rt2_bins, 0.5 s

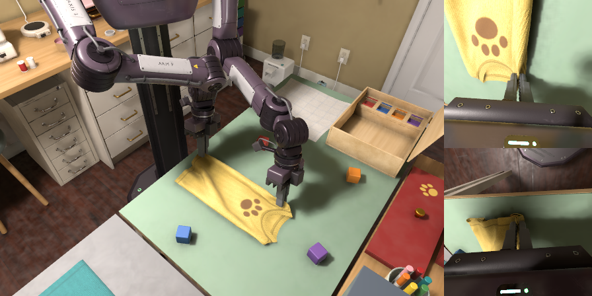R 306 64 31, 26 -13 -96, -46 86 -24, 4. L 557 212 33, 26 -12 -96, -46 86 -23, 4. Base. Camera 978 -103 759, -66 23 -72, 33 94 -1

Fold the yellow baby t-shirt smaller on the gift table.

0 123 136 121 126 124 127 241 123 136 121 125 126 128 255 128 128 128
